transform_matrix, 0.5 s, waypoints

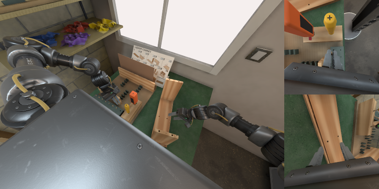R 460 -1 79, -17 60 -78, -23 75 62, 54. L 293 373 175, 1 -36 -93, -97 23 -10, 6. Base. Head 34 55. Camera 109 41 761, 47 32 -82, 56 -83 0
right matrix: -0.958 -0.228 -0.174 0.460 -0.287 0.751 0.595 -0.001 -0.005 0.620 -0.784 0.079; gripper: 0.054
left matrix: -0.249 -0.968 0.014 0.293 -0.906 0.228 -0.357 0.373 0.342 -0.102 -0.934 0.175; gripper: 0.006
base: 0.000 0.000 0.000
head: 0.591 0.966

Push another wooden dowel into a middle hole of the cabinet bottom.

right matrix: -0.958 -0.228 -0.174 0.461 -0.287 0.751 0.595 -0.001 -0.005 0.620 -0.785 0.078
left matrix: -0.148 -0.970 0.194 0.370 -0.882 0.041 -0.469 0.331 0.447 -0.240 -0.862 0.294; gripper: 0.000
